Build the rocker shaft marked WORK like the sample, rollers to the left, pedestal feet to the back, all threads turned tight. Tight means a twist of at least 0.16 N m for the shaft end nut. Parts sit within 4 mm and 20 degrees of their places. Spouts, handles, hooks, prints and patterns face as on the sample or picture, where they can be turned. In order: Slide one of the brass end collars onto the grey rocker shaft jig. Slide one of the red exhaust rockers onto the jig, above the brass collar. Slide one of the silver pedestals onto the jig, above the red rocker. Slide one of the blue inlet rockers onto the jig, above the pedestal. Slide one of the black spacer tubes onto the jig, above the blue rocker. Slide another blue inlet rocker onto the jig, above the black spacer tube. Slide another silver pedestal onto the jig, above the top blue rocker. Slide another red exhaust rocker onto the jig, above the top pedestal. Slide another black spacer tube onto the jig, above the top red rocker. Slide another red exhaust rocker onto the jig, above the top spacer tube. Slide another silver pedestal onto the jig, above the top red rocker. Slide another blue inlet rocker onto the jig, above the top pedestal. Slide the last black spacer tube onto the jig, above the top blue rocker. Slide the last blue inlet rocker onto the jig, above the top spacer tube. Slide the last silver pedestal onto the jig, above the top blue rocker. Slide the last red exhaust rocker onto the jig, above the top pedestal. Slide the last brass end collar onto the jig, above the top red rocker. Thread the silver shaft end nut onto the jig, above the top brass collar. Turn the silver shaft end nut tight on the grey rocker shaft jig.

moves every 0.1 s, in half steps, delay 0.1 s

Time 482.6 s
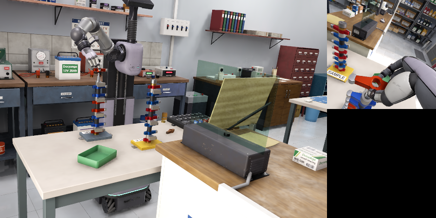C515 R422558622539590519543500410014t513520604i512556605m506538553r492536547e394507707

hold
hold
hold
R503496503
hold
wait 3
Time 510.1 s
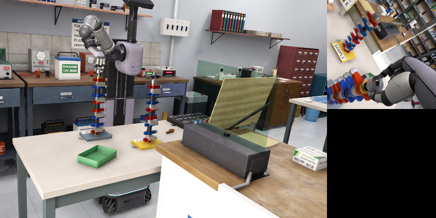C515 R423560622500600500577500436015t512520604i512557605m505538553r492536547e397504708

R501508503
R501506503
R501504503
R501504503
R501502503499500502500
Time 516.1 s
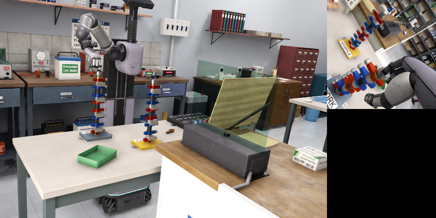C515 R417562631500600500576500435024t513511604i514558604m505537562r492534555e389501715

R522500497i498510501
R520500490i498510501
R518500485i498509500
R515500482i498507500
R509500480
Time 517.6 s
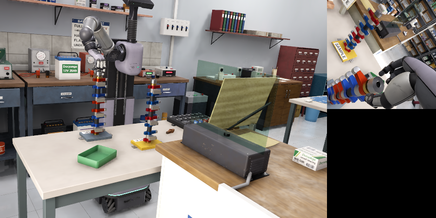C515 R423563622500600500577500436029t513511604i513568605m505537562r492534555e396505708

R464496512
R469498510
R475500510
R479500512i500494500
R479498516i500492500
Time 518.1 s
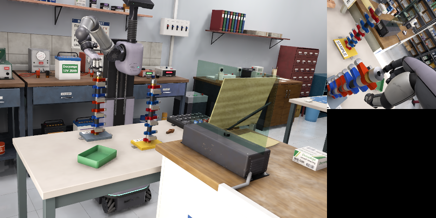C515 R418563624500600500577500436032t513511604i512574605m505537562r492534555e392505710

R484498520i501489500
R489498526i502488500
R496498530i503486500e494486517
R505498534i504485500e496486516
R511496534e499486515
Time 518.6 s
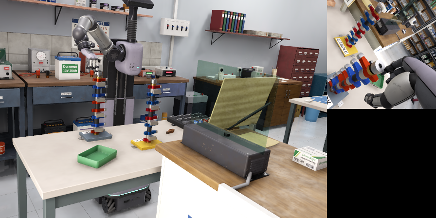C515 R414563626500600500576500435031t513511604i510572605m505537562r492534555e389503712

R521496531500496500500
R522498521i502500500
R521500507i500504500
R518502502i499507501
R522500499i498509501
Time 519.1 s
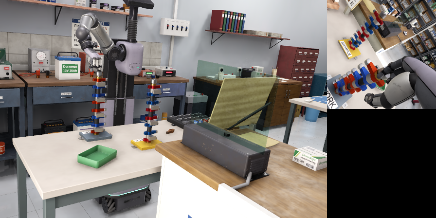C515 R417562631500600500577500436024t513511604i514558604m505537562r492534555e390501715

R523500495i498511501
R522500487i498511500
R518500481i498511500
R510500478i498509499
R504500476i498508499
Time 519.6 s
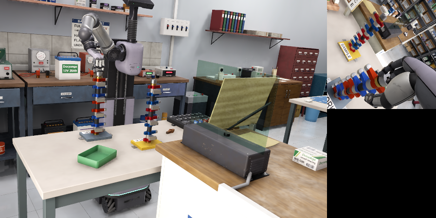C515 R421563630500600500577500436028t513511604i514566605m505537562r492534555e392501714

R497500478
R494498481i498501500
R490498486i499498501
R489498490i501495501
R486498493i502493500
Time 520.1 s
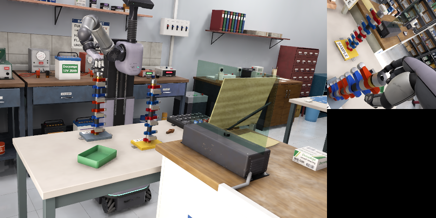C515 R420563625500600500577500436032t513511604i511574605m505537562r492534555e393503710

R482498498i502493500
R480498503i501492500
R480498510
R479498516i500490500
R482498521i501488500
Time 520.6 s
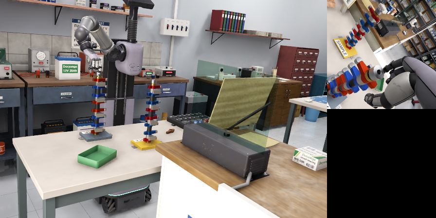C515 R417563624500600500577500436032t513511604i512574605m505537562r492534555e392505710

R488498528i502487500
R496498530i503486500
R505498534i504487500
R514496533
R518496526i502498500
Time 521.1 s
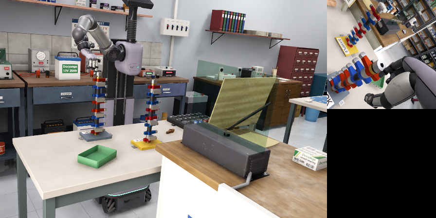C515 R413563627500600500576500435026t513511604i512562605m505537562r492534555e389503713

R519500518i501503500
R518500509i500505500
R519502505i500508500
R523502500i499509501
R524500494i499509501
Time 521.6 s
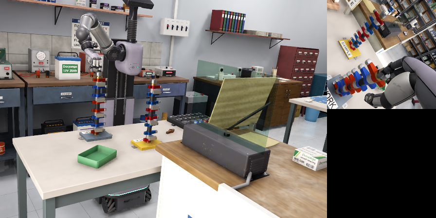C515 R417563631500600500577500436025t513511604i514560605m505537562r492534555e390500715

R522500487i498510501
R517500483i498508500
R513500481i498507500
R509500476i497506499
R511500468
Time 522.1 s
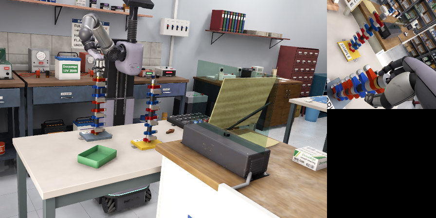C515 R421563629500600500577500436029t513511604i514569606m505537562r492534555e392501713

R514498462i498501499
R514498473i500497500
R509498486i501496500
Ri502496501
hold
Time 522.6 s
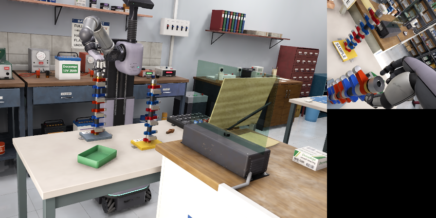C515 R423563622500600500577500436030t513511604i511570605m505537562r492534555e396505708

hold
Ri500499500
R499498504
R485496507
R471496511
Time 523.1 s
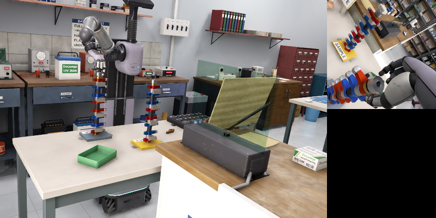C515 R423563623500600500577500436029t513511604i513568605m505537562r492534555e396505708

R466496511
R469498510
R475498510
R479498512i500495500
R479498516i500492500
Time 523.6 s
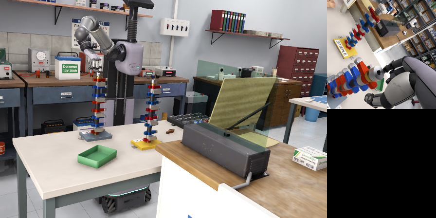C515 R417563624500600500577500436032t513511604i512574605m505537562r492534555e392505710

R482498519i501490500
R489498526i502488500
R496498530i503487500
R505498534i504486500
R512496532
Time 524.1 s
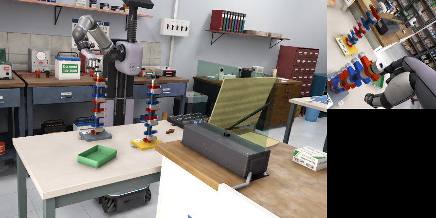C515 R413563626500600499576500435030t513511604i511570605m505537562r492534555e389503712

R521496529
R523498519i502501500
R521500507i500504500
R518502502i499507501
R522500499i499509501
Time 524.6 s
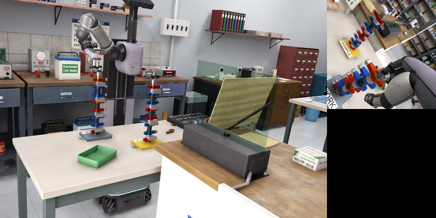C515 R417563631500600500577500436024t513511604i515558604m505537562r492534555e389501715

R523500495i498510501
R521500488i498510500
R517500483i498511500
R513500477i498510500
R509500474
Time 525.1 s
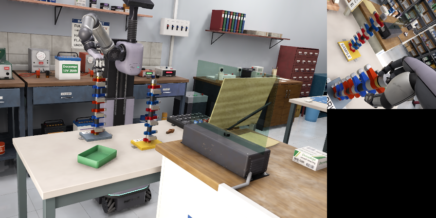C515 R421563630500600500577500436028t513511604i514567605m505537562r492534555e391501714

R512500466i497505500
R516500461
R515498471i500496500
R509498486i501495500
Ri502495500
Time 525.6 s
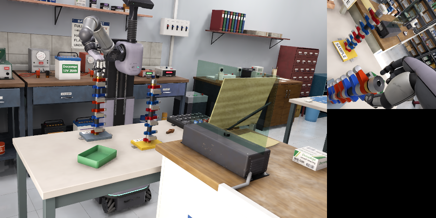C515 R423563622500600500577500436031t513511604i511571605m505537562r492534555e395505708

hold
hold
hold
R485498507
R470496513
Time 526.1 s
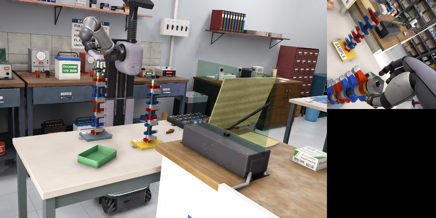C515 R423563622500600500577500436029t513511604i513568605m505537562r492534555e396505708

R464496512
R469498510
R476500508i500498500
R479500512i500494500
R481498517i500492500
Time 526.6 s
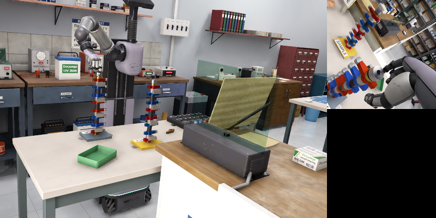C515 R417563624500600500577500436032t513511604i512574605m505537562r492534555e392505709

R484498522i501490500
R489498526i502488500
R496498530i503487500
R505498534i503487500
R512496532i503490500
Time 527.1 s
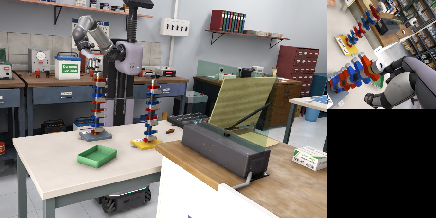C515 R413563626500600499576500435029t513511604i511569605m505537562r492534555e389503712

R520496528i503495500
R521498518i502501500
R521502507i501503501
R520500503i500505501
R522500499i499508501
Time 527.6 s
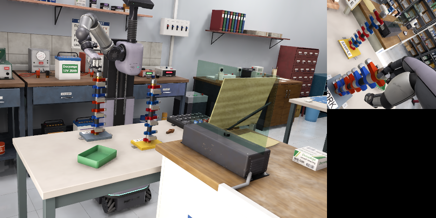C515 R417563631500600500577500436024t513511604i515559605m505537562r492534555e389501715

R524500494i499508500
R521500488i499509500
R517500483500500500500i498510500
R513500477i498510500
R511500474i497508500
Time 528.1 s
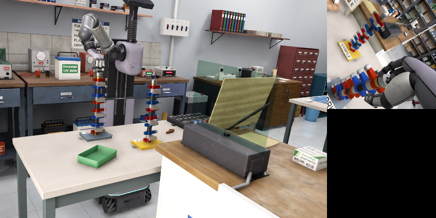C515 R421563630500600500577500436027t513511604i514566605m505537562r492534555e391501714

R512500466i497506500
R514500462
R512498472i500497500
R509498486i501495500
hold
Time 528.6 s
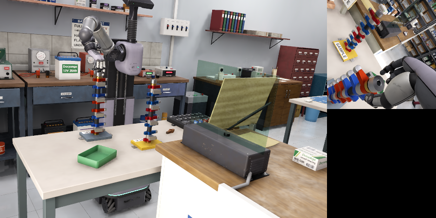C515 R423563623500600500577500436030t513511604i512571605m505537562r492534555e395505708

hold
hold
hold
R497498503
R492498506
R487498506
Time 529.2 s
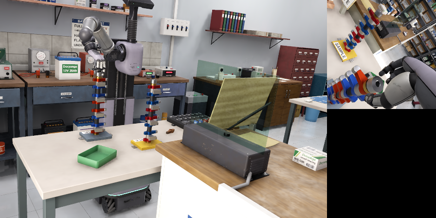C515 R423563622500600500577500436029t513511604i512568605m505537562r492534555e395505708

R487498506
R487498506
R487498506
R487498506
R488498504
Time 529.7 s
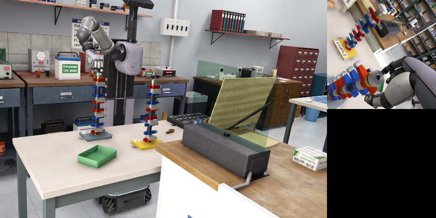C515 R420563623500600500577500436029t513511604i512568605m505537562r492534555e394505709

R487498506
R487498508i500497500
R486498510
R484498509i501494500
R485498512i501492500
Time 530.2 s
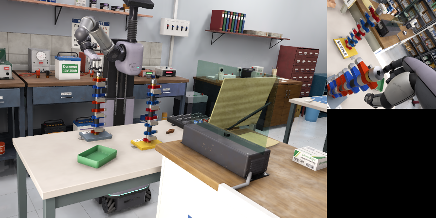C515 R418563624500600500577500436032t513511604i512573605m505537562r492534555e392505709

R486498514i501490500
R489498517i502489500
R493498521i503487500
R494496523i503486500
R499496525i504486500
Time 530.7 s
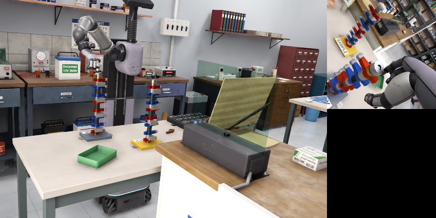C515 R414563625500600500576500435031t513511604i510572605m505537562r492534555e390504711

R503496527
R510496525
R512496521i502500500
R510500514i501503500
R510500508i500506500
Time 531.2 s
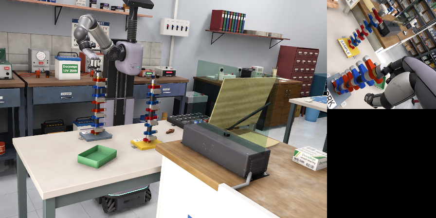C515 R415563630500600500577500436024t513511604i514558605m505537562r492534555e388502714

R513500507i500508501
R516500508i499509501
R519500505i499511501
R519500500i499511500
R518500496i498512500
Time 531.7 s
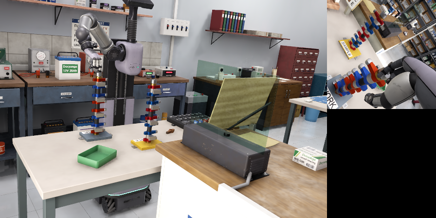C515 R417563631500600500577500436025t513511604i514561605m505537562r492534555e389501715

R517502493i498512500
R517502489i498513500
R514500486i497512500
R511500483i497510500
R508500484
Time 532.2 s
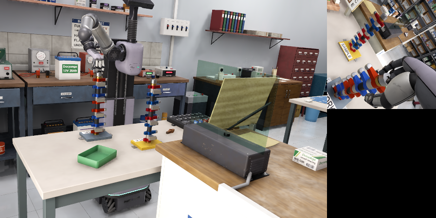C515 R420563630500600500577500436030t513511604i514571605m505537562r492534555e390501714

R505500485i497502499
R502498488i498498500
R500498489i499496500
R498498489i500495500
R496498488i501493500
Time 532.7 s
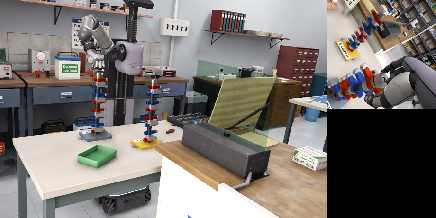C515 R421563627500600500577500436032t513511604i511575605m505537562r492534555e392503712

R491498490i501493500
R487498493i501493500
R487498495i501492500
R484498496i501491500
R485498501i501490500
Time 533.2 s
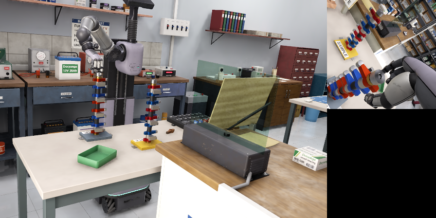C515 R419563624500600500577500436031t513511604i512573605m505537562r492534555e392505710

R483498505i501489500
R484498509i501489500
R483498511i501488500
R486498516i502487499
R491498520i502486499
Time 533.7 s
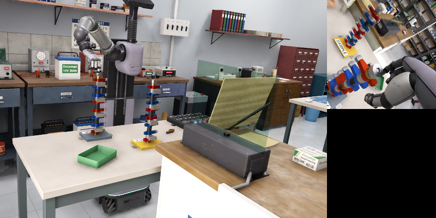C515 R416563624500600500576500436030t513511604i511571605m505537562r492534555e391505710

R494498523
R497498526
R502496524i503495500
R507496522i502499500
R507498517i501503501
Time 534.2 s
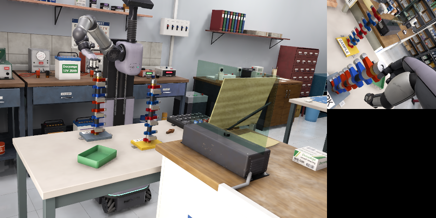C515 R414563627500600500576500436024t513511604i513558604m505537562r492534555e389504712

R507500515i501506501
R509500512i500508501
R513500511i500509501
R516500508i499510501
R519500507i499511501
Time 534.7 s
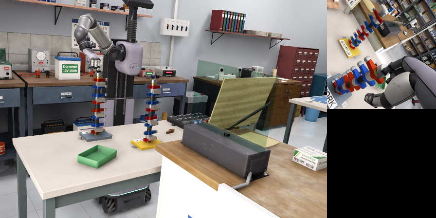C515 R415563630500600500577500436025t513511604i514560605m505537562r492534555e388502715

R518500502i499512500
R520502499i499513500
R519502494i499513500
R520502492i498514500
R519502488i498515499
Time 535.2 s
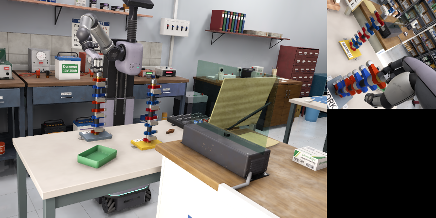C515 R418563632500600500577500436026t513511604i514563605m505537562r492534555e389501715

R516502485i497512499
R512500483i497509499
R509500486
R508498490i499500500
R509496493i500495500
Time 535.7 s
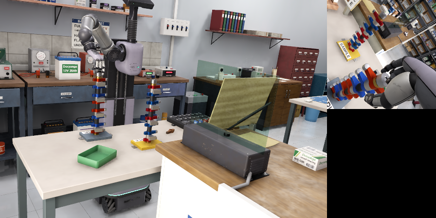C515 R421564628500600500577500436034t513511604i511578605m505537562r492534555e391502713

R508498490i501491500
R507498487
R507500487i501495500
R505498487
R506498489
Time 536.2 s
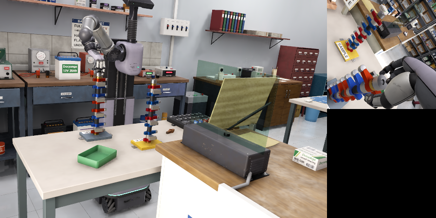C515 R422564626500600500577500436029t513511604i512569605m505537562r492534555e393503710

R506498489
R506498489
R506498489
hold
hold
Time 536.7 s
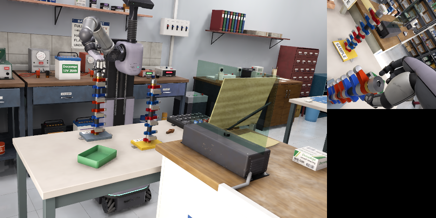C515 R423564623500600500577500436029t513511604i512568605m505537562r492534555e395505708

hold
R501498503
hold
Rt500504500i500495500
hold
R500498500t500504500i500495500
Rt500504500i500496500
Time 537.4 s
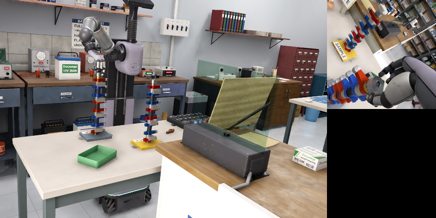C515 R423564622500600500577500436024t513514604i512564605m505537562r492534555e395506708

Ri500496500
Rt500503500i500496500
Rt500504500i500496500
Rt500501500i500496500
Rt500498500i500496500
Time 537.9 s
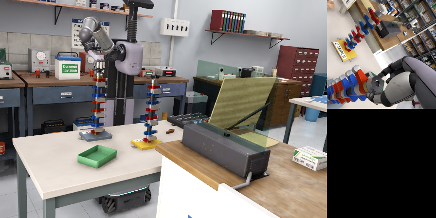C515 R423564622500600500577500436018t513517604i513559605m505537562r492534555e395506707

Ri500496500
Rt500502500i500499500
Rt501518496i502486495m500500499r500500499
Rt502529491i504476490m500500497r500500497
Rt501522494i503481493
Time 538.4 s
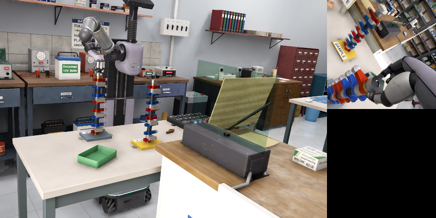C515 R423564622500600500577500436015t513518604i513556605m505537562r492534555e395506707

Rt501521494i503481493m500500497
Rm500500497r500500498
Rr500500498
R503498503500506500500m500500497r500500498
R501498503500512500500
R501498503500516500500m500500498r500500498
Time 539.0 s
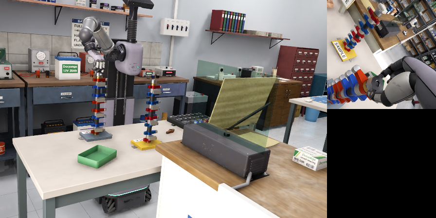C515 R423564622500600500576500435015t513519604i513555604m505537556r492534550e395506708

R501498503500516500500t501522493i503480493m500500498
R501498503500514500500
R501498503500514500500t503523493i504479492m500500498r500501498
R501498503498512499500t504524493i504478492m500501498
R501498503500512500500t504525492i504477491
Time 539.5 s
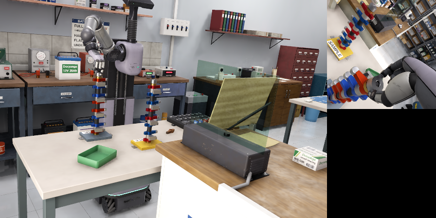C515 R423564622500600500568500426014t511520604i513555605m506537554r492534548e397503709

R501498503500510500500r500501499
R501498503500510500500t505526491i503476490
R501498503499510502500t506528490i504474489
R501498503500510500500t506530488i503472487r500501500
R505498504500508500500t507533486i501469484
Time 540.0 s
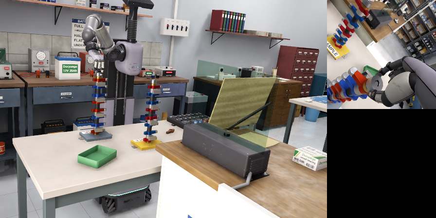C515 R423564622500600500562500421014t511520604i517555605m506538552r492536547e398501710

R503498503500508500500t509535485i503468483
R502498501500508500500t510536484i505467482
R501498503500508500500t510536483
R501498503500510500500i506468483
hold
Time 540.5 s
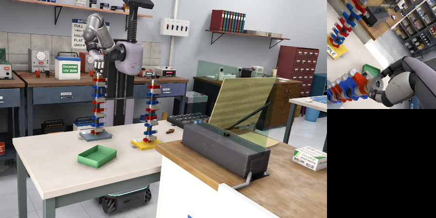C515 R423564622500600500557500418014t510520604i513555605m506538552r492536547e400500711

R501498503499508502500
hold
R501498503500504500500
R501498503500504500500
Rt510536483
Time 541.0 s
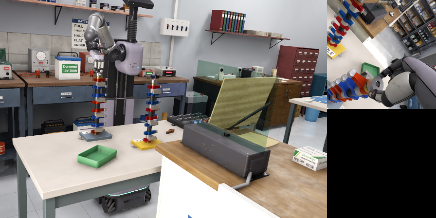C515 R423564622500600500554500416014t510520604i513555605m506538552r492536547e401499712

R501498503500504500500
R502498501500504500500
hold
R501498503500504500500t511536483
hold
